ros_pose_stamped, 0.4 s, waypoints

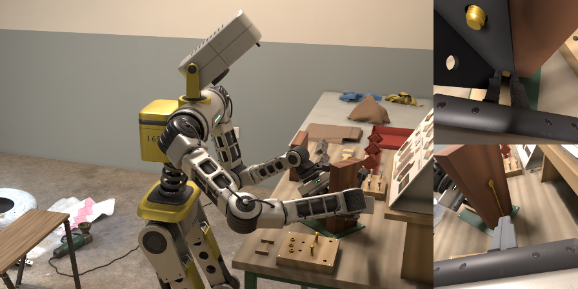R 547 -89 963, 5 88 -47, 100 -5 0, 0. L 487 42 876, 59 -24 -77, -64 -72 -26, 17. Base. Camera 477 -1584 1667, -21 92 -33, 97 22 0
right_pose: {position: {x: 0.5474, y: -0.0894, z: 0.9630}, orientation: {x: -0.622, y: -0.592, z: -0.373, w: 0.352}}
right_gripper: {position: 0.0000}
left_pose: {position: {x: 0.4873, y: 0.0420, z: 0.8760}, orientation: {x: -0.864, y: 0.373, z: -0.339, w: 0.006}}
left_gripper: {position: 0.0170}
base: {forward: 0.0000, left: 0.0000, turn_left: 0.000}

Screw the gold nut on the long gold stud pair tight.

right_pose: {position: {x: 0.5477, y: -0.0897, z: 0.9632}, orientation: {x: -0.622, y: -0.592, z: -0.373, w: 0.352}}
left_pose: {position: {x: 0.4866, y: 0.0403, z: 0.8739}, orientation: {x: -0.807, y: 0.412, z: -0.386, w: 0.173}}
left_gripper: {position: 0.0089}
